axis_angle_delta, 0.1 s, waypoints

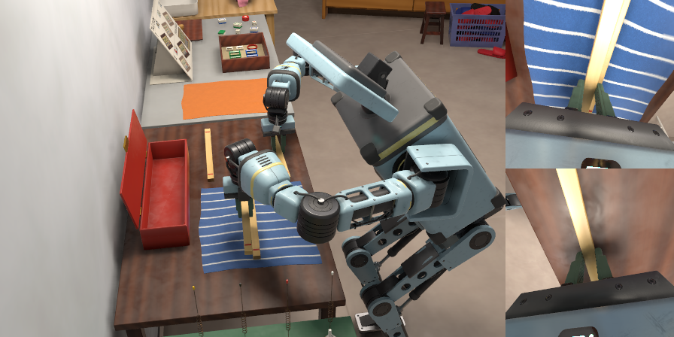R 377 -294 18, 0 0 -100, 100 -1 0, 21. L 549 84 70, 0 1 -100, -100 9 0, 21. Base. Camera 674 1360 1154, -10 -80 -59, -99 16 -5

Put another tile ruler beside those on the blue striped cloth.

right position: 0.0 0.0 0.0; rotation: 0.04 -0.65 -0.76 0.2; gripper: 0.0
left position: -1.3 -1.5 0.0; rotation: -0.48 0.59 0.65 0.2; gripper: 0.0
base: 0.0 0.0 0.0
